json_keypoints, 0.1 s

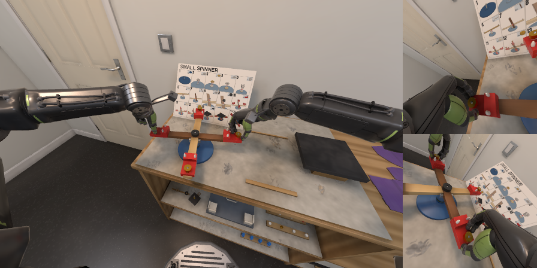R 507 -125 134, 0 0 -100, 80 59 0, 33, tips 15 23 125, 23 71 125, 6 71 125, -10 40 66, -22 39 60. L 527 230 133, 0 -1 -100, -88 -47 0, 30, tips 15 -24 124, 24 -69 125, 6 -69 126, -10 -40 66, -21 -39 60. Base. Head 3 44. Camera 105 4 509, 72 4 -69, 5 -100 0
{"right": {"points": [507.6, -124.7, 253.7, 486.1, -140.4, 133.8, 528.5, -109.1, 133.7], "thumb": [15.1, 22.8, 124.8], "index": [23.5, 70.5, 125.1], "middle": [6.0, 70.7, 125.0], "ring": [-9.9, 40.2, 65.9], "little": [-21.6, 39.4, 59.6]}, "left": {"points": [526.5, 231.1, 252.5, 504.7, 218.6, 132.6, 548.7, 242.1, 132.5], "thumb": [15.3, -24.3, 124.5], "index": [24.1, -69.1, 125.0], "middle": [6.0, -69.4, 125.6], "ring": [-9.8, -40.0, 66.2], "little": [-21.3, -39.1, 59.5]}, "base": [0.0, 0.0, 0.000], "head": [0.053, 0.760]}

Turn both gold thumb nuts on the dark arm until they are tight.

{"right": {"points": [507.7, -124.8, 253.7, 486.3, -140.4, 133.8, 528.4, -109.2, 133.7], "thumb": [14.4, 23.4, 124.0], "index": [23.5, 70.6, 125.1], "middle": [5.9, 70.8, 125.0], "ring": [-10.0, 40.0, 65.4], "little": [-21.4, 39.5, 59.7]}, "left": {"points": [526.7, 231.1, 253.4, 508.5, 220.8, 133.5, 545.0, 239.9, 133.4], "thumb": [15.2, -29.2, 124.4], "index": [24.1, -65.8, 125.0], "middle": [6.0, -63.4, 125.6], "ring": [-9.9, -40.0, 66.7], "little": [-21.2, -38.7, 58.9]}}
